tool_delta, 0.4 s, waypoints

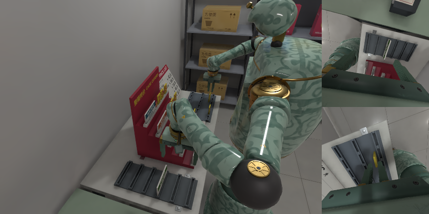R 327 728 1220, 0 100 -1, 91 0 -41, 16. L 46 578 491, 0 100 0, -94 0 34, 110. Base. Camera 824, -2 58 82, 100 3 0

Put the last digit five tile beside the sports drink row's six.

R500500538500501501500 L500500500500500500501 B500500500
